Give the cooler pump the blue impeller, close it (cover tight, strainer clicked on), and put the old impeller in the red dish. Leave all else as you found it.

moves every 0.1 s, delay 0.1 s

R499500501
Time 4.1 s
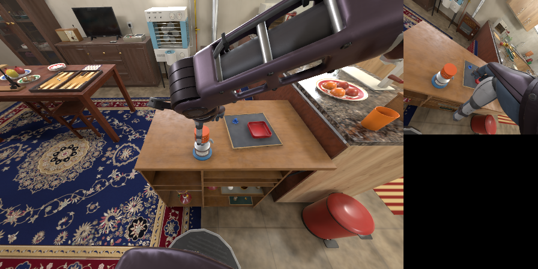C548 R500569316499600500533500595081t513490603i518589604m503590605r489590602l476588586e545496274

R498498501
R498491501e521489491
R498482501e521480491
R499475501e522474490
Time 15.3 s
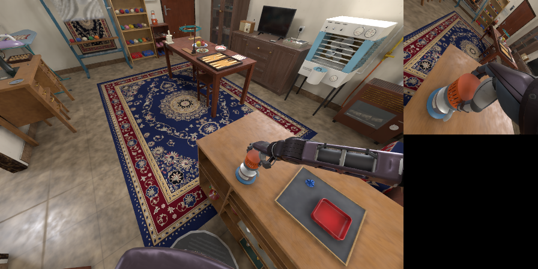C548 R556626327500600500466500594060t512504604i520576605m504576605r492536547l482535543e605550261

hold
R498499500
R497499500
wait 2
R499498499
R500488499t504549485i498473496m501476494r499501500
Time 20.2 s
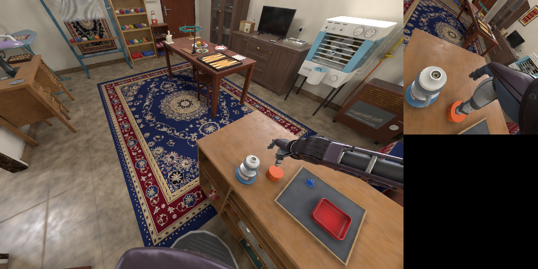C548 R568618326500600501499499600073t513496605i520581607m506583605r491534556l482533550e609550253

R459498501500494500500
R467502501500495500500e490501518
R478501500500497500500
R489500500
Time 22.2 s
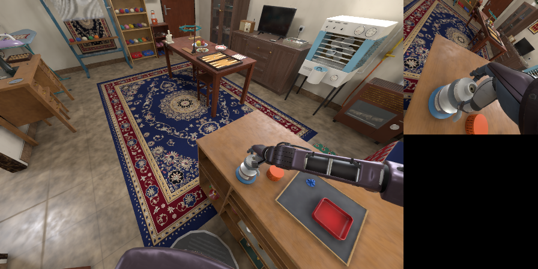C548 R556631327500600500492500600062t513506605i520587605m506574605r491534556l482533550e604558262

R499502499500498500500t501521498i500490503m500488498r500500498l500500499
R499505499500496500500t503541489i499478504m499478495l501500498
R498506499500490500500t505553478i498470502m499472491r500500497
R498506500500484500500t505550478i498477500l501500498e500492501
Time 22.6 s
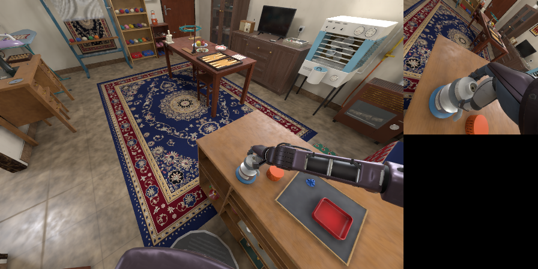C548 R556631327500600500485500599050t514510605i519574608m504573605r491534554l482533549e604558262

R499506501499477500500t504551476i499479497m501468489r500500498l501500498e498484505
R498506500499473500500i500479498m501470490r500500498e497483507
R498506500500476500500r500500498l500500498
R497505500500481500500t499550476r500500498l500500498
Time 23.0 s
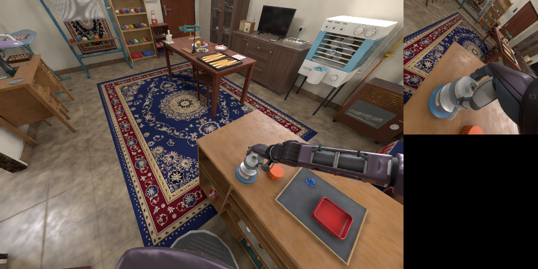C548 R556632327500600500456500590048t518511605i518573608m502571605r491534552l483533547e603551264

R497505500499485500500e490485513
R496506499499486500500t497550476m504470490r500500498l500500498e488483514
R498505500500487500500e488484513
R498505501500486500500e494497507
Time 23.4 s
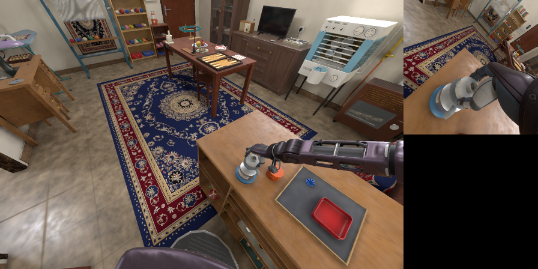C548 R556631327500600500439500580049t512511604i520572608m505573604r492534549l482533544e599543269

R498505502500481500500i499482498r500501498l500501499e508524493
R498505501500473500500
R499505501500471501500
R499505501500475501500
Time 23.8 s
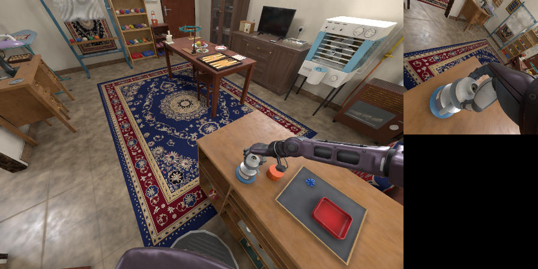C548 R556632327500600500418500557049t508510604i522570607m508572604r492535548l482534543e602555265

R498504501500483501500t509552476i497484499r500501499l500501499
hold
hold
Rt510552476r500501500
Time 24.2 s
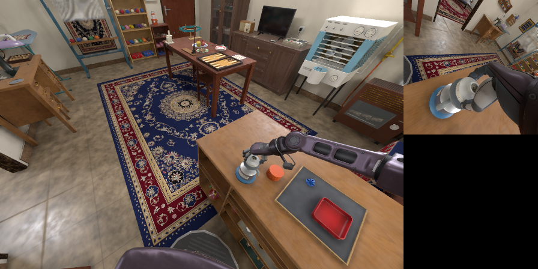C548 R556631327500600500410500544049t508510604i522571608m508572604r492536547l482535542e602559265

hold
Rt507540488i497489500m497477495
R498502501t501512499i499497500m499493500
R498499501t499499500i500501500m501501500r500499500
R498498502t498497499i501503500m502503500
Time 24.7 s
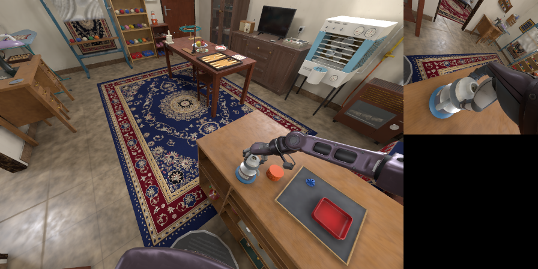C548 R556631327500600500410500544051t510508604i521571608m506573605r492536547l482535542e602558265

R498496501t499495499i501506500m501505500
R499493500t501486498i500511498m499511500r500499504l500500502
R498491500t502487499i499511497m498506500r500499503l501498503
R496491503t503494500i498508498m498501500r500499506l501498505
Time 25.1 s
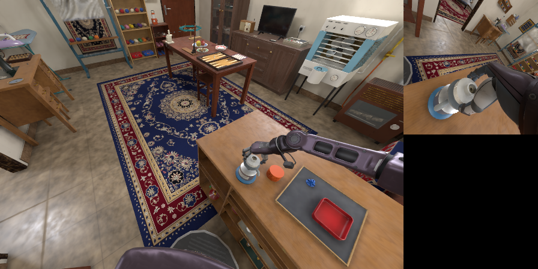C548 R556629327499600500410499544069t510498603i522580607m507581605r492535549l481535543e603557264

R493492508t502502501i499504498l500499503
R490495514t501505501i499500499r500500504l500500502
R489498517i500495499l500500501
R491503511l501499502
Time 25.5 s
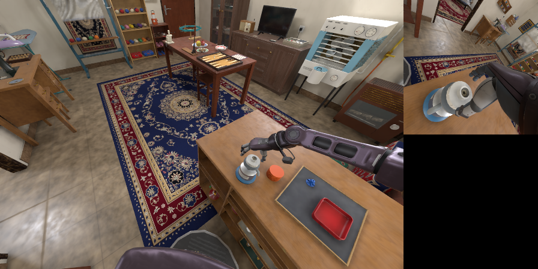C548 R554627331499600500410499544071t512498604i520582606m506580605r492534554l482533547e599557268

R496507504i500498500r500500501
R498507503
R497505505l500500501
R493504510t500502501
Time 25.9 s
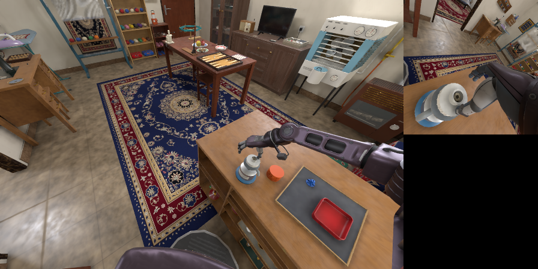C548 R552628334500600500410500544070t514497604i520580605m506579605r492534555l483532549e598559271

R489504513500499500500t498503501l500501501
R484504511t498505501
R481503506e491499509
R480502499t498510502
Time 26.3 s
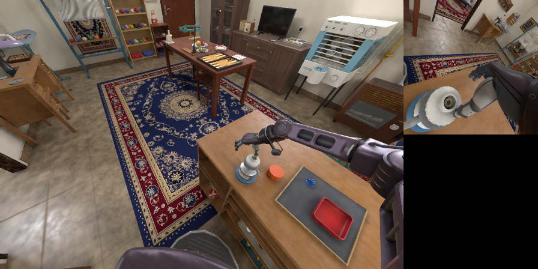C548 R548629338501600499410501544074t513493603i520580605m506579605r492534555l482533550e593559275

R481502494t500511502
R483502488t502512502
R487503484t503512502
R492503481t505512502
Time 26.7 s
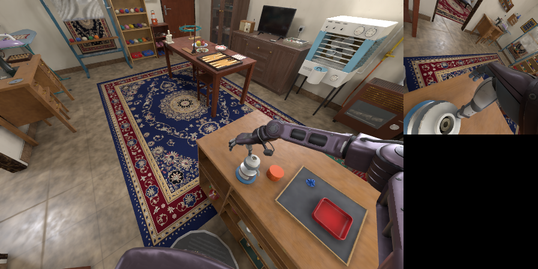C548 R542628335501600500410501543071t508496604i520580605m506579605r492534555l482533550e593556276

R498503480t507511501
R504504480t508510501
R509504483t509509501
R513504486t509506501e512500486
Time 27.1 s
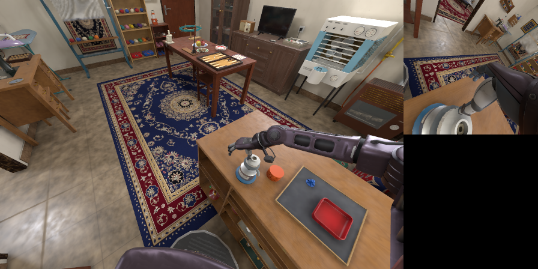C548 R542628329501600500410501543064t509503604i520580605m506579605r492534555l482533550e597554272

R516505490t509503501
R518505496t507500500
R517506502t505497500
R516506508t503495500
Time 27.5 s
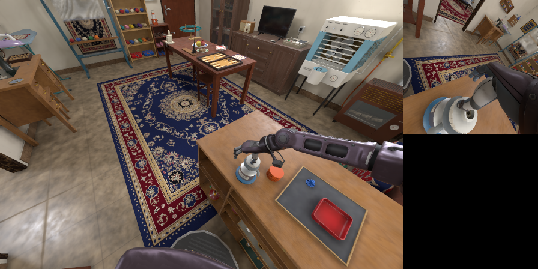C548 R548628327501600500410501543058t517509605i520580605m506579605r492534555l482533550e600555268

R513505513t499492500
R508506517t495491500
R503505519t492492500
R497505519t491495500
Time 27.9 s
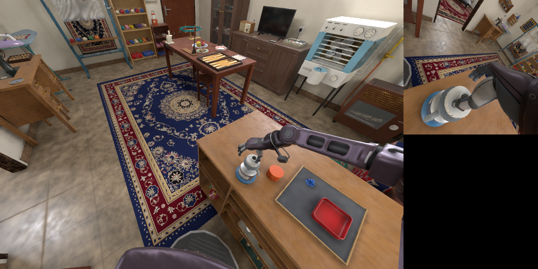C548 R552628333501600499410501544070t523497604i520580605m506579605r492534555l482533550e598558271

R491504518t489500500
R486503513t488503500
R483503508t488507500
R481502502t490508501e494498506
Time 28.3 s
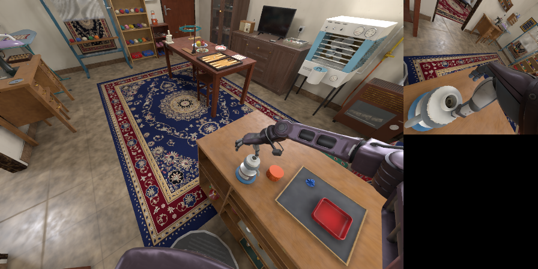C548 R549628338501600499410501544075t515492603i520580605m506579605r492534555l482533550e594559275

R481502497t492509501e495496506
R482502492t495510501
R485502487t499511501
R490502483t502512502
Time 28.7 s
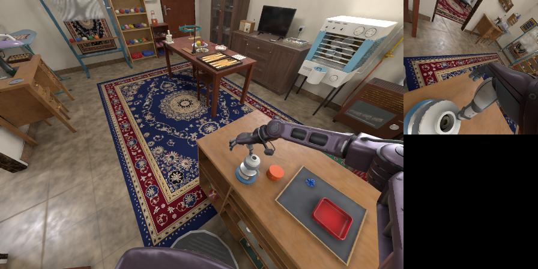C548 R542628336501600500410501544073t504494603i520580605m506579605r492534555l482533550e593556276

R496502480t506512502
R501503480t509510502
R507503481t511507502
R512504484t512504501
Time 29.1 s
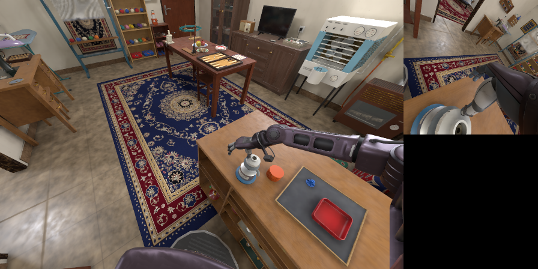C548 R541628329501600500410501543063t504504604i520580605m506579605r492534555l482533550e597553272

R516505489t512501501e512502486
R518505495t510499501
R516504499t507496500
R511500500t505495500
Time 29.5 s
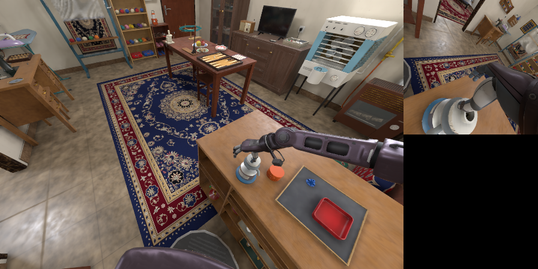C548 R548626327501600500410501543060t515507605i520580605m506579605r492534555l482533550e600552268

R507496499500501501500t502493500
R509495499500505501500t500492500
R514495500501509501500t496495500
R515498500501514500500t495498500
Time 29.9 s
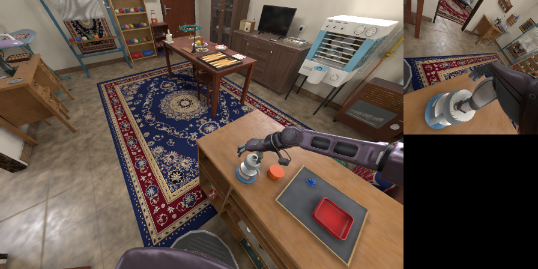C548 R552625326500600500412500547067t518500605i520580605m506579605r492534555l482533550e602552265

R513501500500517500500m500499500
R507501499500516500500t498501500
R502500500500513500500t499503500i500498500m500498501e497483503
R499499500500512499500t499500500i500499500m500499500
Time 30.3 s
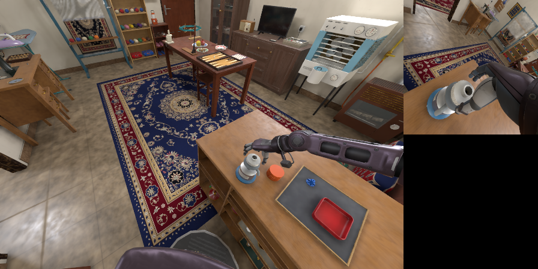C548 R556625327499600500424499565067t513499605i520579605m506579605r492534555l482533550e603547263

R498500500500512499500r500500499l500500499
R498500499500512500500t500499500r499500500l500500499
R499500499500512500500t500501500r500500499e486475511
R497500498499512500500t500501500e496492503
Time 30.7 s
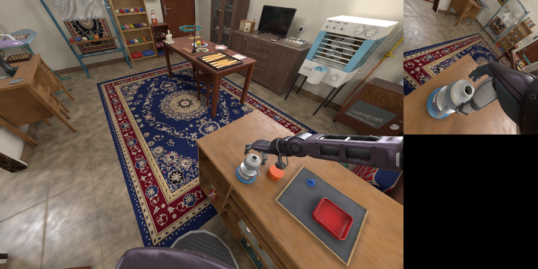C548 R556626327500600500436500577066t513499605i520578605m505578605r492534555l482533549e598537268

R496500498499516500500e515522486
R500499500500521500500e521536480
R503498501501523500500
R500499501501522500500
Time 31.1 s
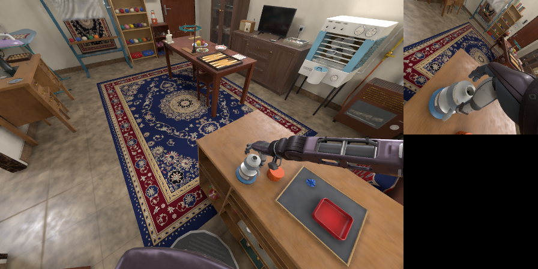C548 R556626326500600499456501590065t513500605i520578605m505578605r492534554l482533549e603547262

R498500500501528499500
R498500500500539499500
R499499500500545500500e492517512
R499499500501544500500
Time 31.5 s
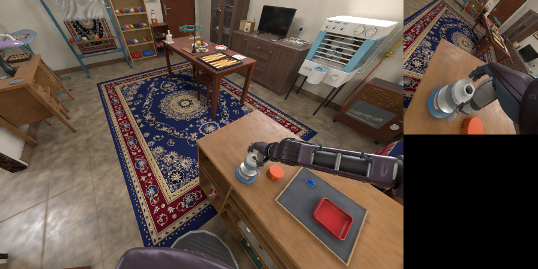C548 R556626326500600499499501600065t513500605i520578605m505578605r492534554l482533549e603556263

R499499500501533500500
hold
hold
hold
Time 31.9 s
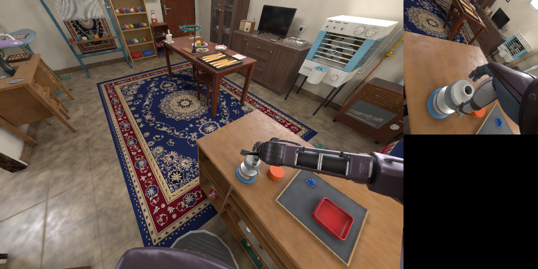C548 R556625327499600500536500593065t513500605i520578605m505578605r492534554l482533549e601558267

hold
R499501500
R498505500t500507500i500496500m500496500r500500499l500500499
R498510500t500503500m500495500r500500501l500500501
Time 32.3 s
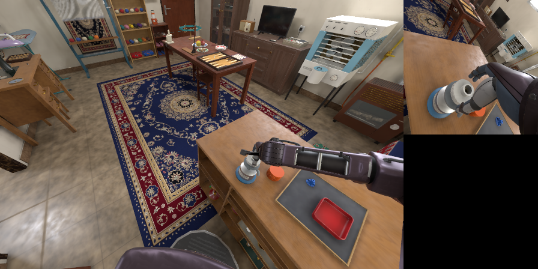C548 R557625327500600500535500594065t513500605i520578605m505578605r492534554l482533549e600558267

R499510500500501499500i500496500m500495500
R499507499t500502499i500496500m500495500
R498503499500500500500i500496500m500495500
Rt500503500i500496500m500500501
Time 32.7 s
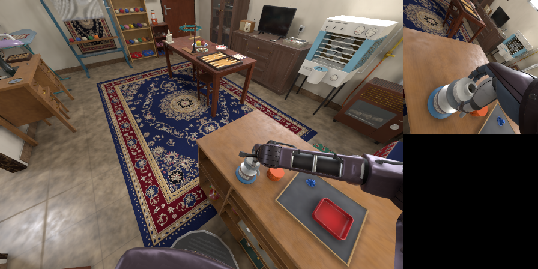C548 R556629327500600500536500593056t513505605i520573605m505573605r492534555l482533550e600560267

Rt500505500i500501500m500501500
R499500499500497500500t500512500i499495500m500494499r500500499l500500499
R499500499500484500500t501524497i499488499m500486497r500500497l500500498
R499501500500468500500t502533493i499481498m500481496l501500498e511489486
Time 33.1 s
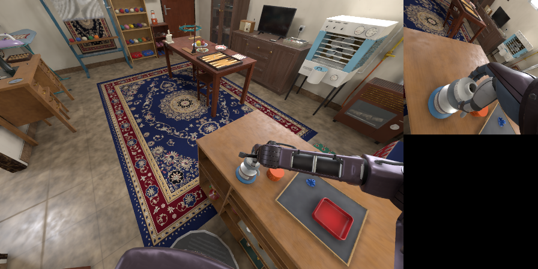C548 R556629327500600500532500595053t513508605i520573605m505573605r492534555l482533550e601560266

R499502499500455500500i499483498l501500498
R499503499499451500500t502534492i499483498m500481496r500500498l501501498
R499503499500463500500r500500498l500500498
R499503500500478500500r500500498l500500498
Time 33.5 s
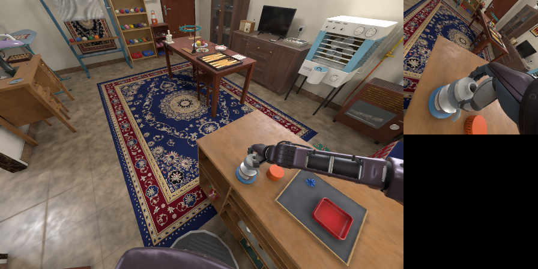C548 R556630327500600500473500596050t513508605i520571605m505572605r492534552l483533547e604553263

R499503500500487500500e495487507
R499503499499489500500r500500498l500500498
R499504499499490500500
R498504499499489500500
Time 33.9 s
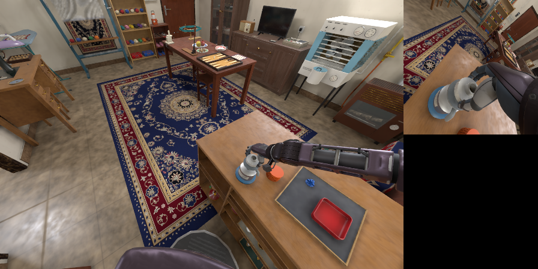C548 R556631327500600500455500589050t513508605i520570605m506571605r492534550l482533545e602548265

R498504499500489500500t503534491r499501498l500501499
R498504499500489500500
R500504500500490499500e490491510
R500504501499489499500e501506499
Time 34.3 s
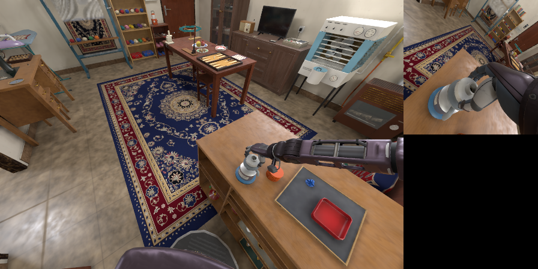C548 R556631327500600501442499581050t512508604i520570605m506571605r491535548l482534544e597541270

R499505500499484499500
R499505499499478500500
R499505499499474500500m499484496r500501499l500501499
R499505499499472500500
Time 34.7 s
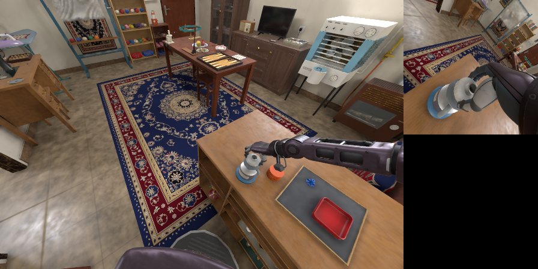C548 R556629327501600501424500565050t514507604i520570605m506570605r491535548l482534544e603553264

R499505499499465500500
R499505499498454500500e485525517
R498504499498450500500e477519527
R498503499499453501500e475513527
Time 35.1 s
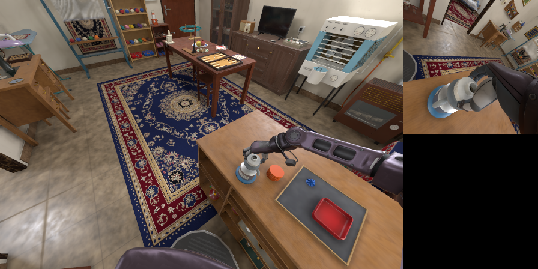C548 R557629327501600501402501518050t515508604i521570605m504570605r491536547l482535543e598562270

R498501499499468501500t499535492i498484498r500501500
R498500499499485500500
R498497499
R499493499
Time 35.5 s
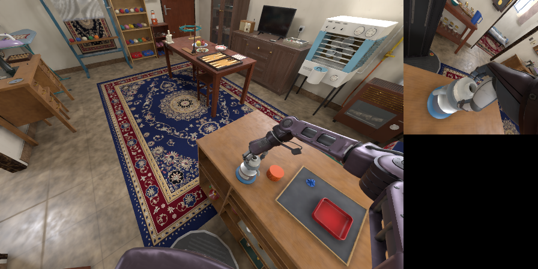C548 R557629327500600500402500481050t514508604i520570605m504571605r491536547l482535543e594564274

R498493499
hold
hold
hold
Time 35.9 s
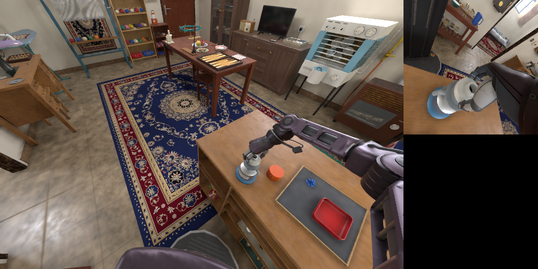C548 R556628327500600500402500481050t512508604i520570605m504571605r491536547l482535543e594563274

R499488499
R498476500500501500500
R495474504500506500500
R491480507500513500500
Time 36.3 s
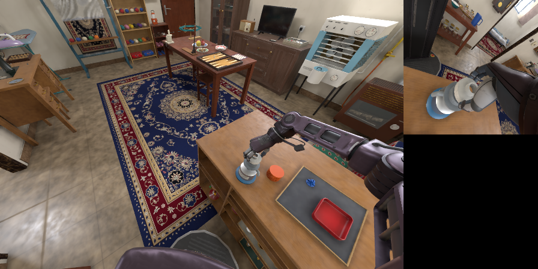C548 R556622327500600500402500482050t511508604i520570605m504571605r491536547l482535543e595559273

R489488510500517500500e502488499
R487494512500519500500e501490499
R486499513500519500500t504535492
R486502513500520500500
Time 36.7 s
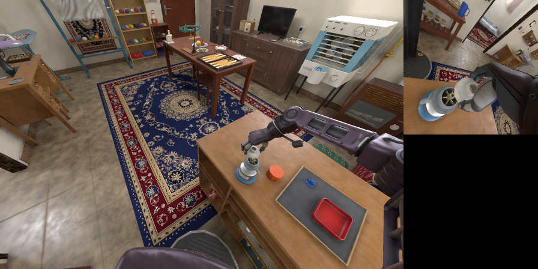C548 R552618331500600500400500506050t511508604i520570605m504571605r491536547l482535543e595556273

R486503513500520500500
R487503512501519500500
R486504512501519500500
R486504512501520500500
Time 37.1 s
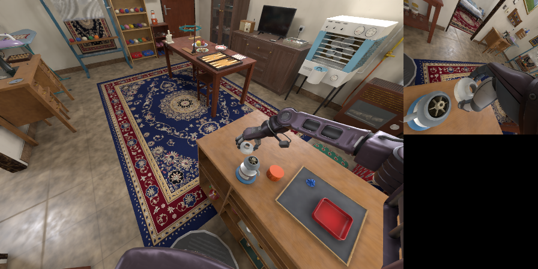C548 R547619337500600500406500533050t512508604i520570605m504571605r491536547l482535543e594555274

R487506511500519500500e493490508
R488508511500520500500
R489510510500520499500
R490512509500520499500
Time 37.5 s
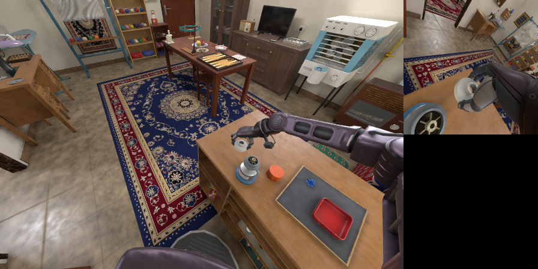C548 R542623342500600500420500560050t512508604i520570605m504571605r491536547l482535543e591551278

R491514508500520500500
R492515506501519500500e481486514
R494514504501517500500e477483515
R496512502500516500500e479486513
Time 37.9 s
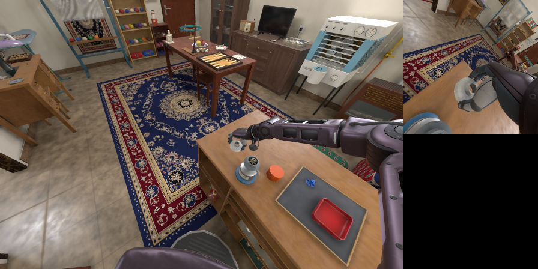C548 R539628345500600500436500577050t512508604i520570605m504571605r491536547l482535543e583545283

R495512502499516500500e487500509
R494515503500517500500
R495516504501519500500
R497516505501520500500
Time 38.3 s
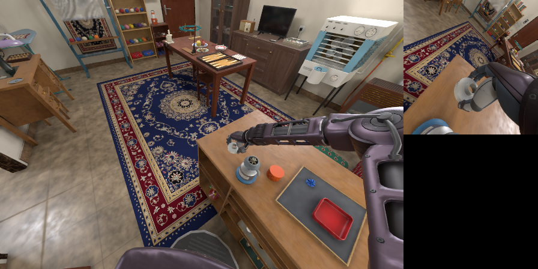C548 R538634346500600499455501589050t512508604i520570605m504571605r491536547l482535543e583551284

R496516505501520500500
R495516505501520500500
R494516505501520500500
R495516504500520500500i497483498m501483497
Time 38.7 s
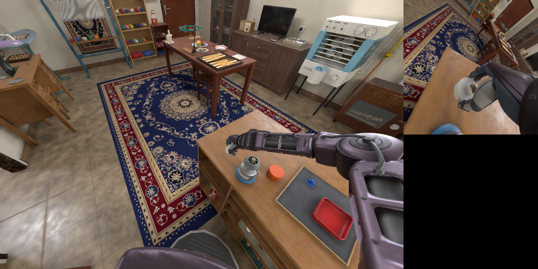C548 R536641348500600500482500598050t512508604i520570605m504571605r491536547l482535543e581563284

R495517504500520500500e485518506
R495517503500519500500
R495517503500519499500
R495517502500520499500
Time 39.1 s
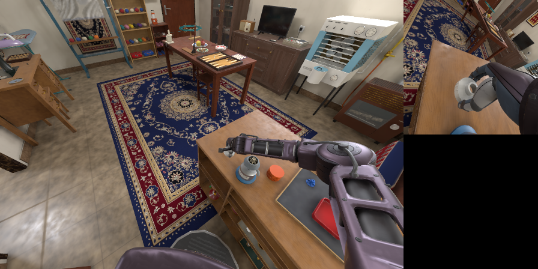C548 R535648350499600499509501600050t513508604i519571605m505571605r491536547l482535543e575570287

R496520502501517499500
R496527502501510500500
R497531502
R498527500
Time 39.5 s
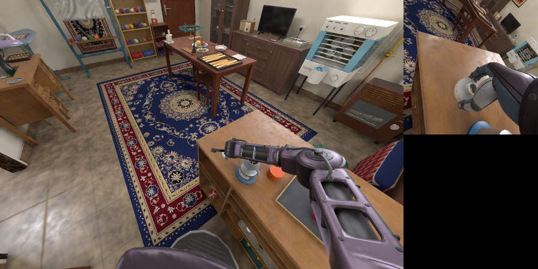C548 R534657351500600500529500596050t513508604i519571605m505571605r491536547l482535543e568580287

R499518499t501521497i499489499m501489498
R499508499t500504500i500498500m500498500
Rt500498500i500502500m500502500
Rt500497500i500504500m500504500
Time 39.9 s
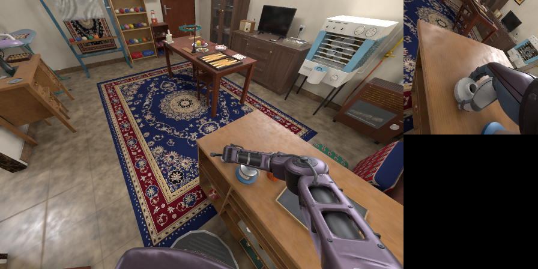C548 R533664351500600500528500596053t513506604i519572605m505572605r491536547l482535543e566583286

Rt500491499i500508500m500508500r500499501l500500501
Rt500485499i500514500m500514500r500500503
Rt500490500i500509500m500508500r500499504l500498504
Rt500496500i500503499r500497504l501497504
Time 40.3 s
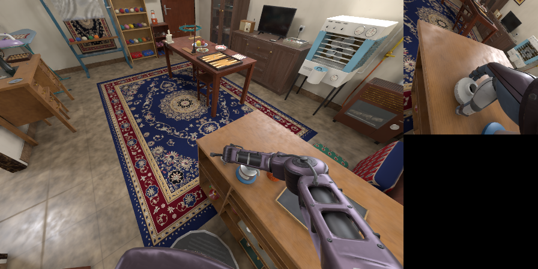C548 R533664351500600500528500596079t512493604i520586605m505585606r492536549l481535544e566583286

Rt500502501i500497500m500499500r500498505l501498505
Ri501500499m500499500
R499497500t500499500i501505499m500501500
R499492499t500499500r500500502l500500501e502492503
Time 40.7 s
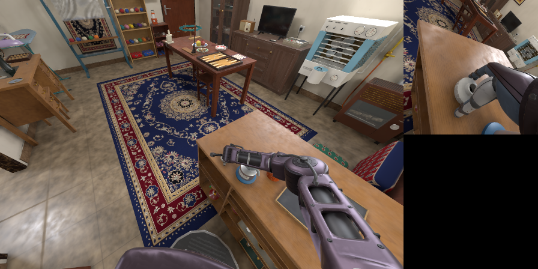C548 R533663351500600500528500596075t512494605i520580607m505584606r492534554l482533549e566583286

R499485499l500500501
R500475500i500502499
R499470500
R499470499
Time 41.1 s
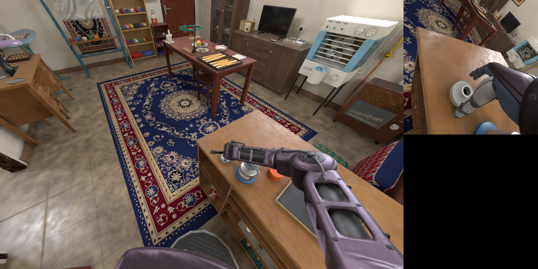C548 R533655351500600500528500596078t512493604i520583606m505585606r492534555l482532550e569577287

R499477499
R499487500
hold
hold
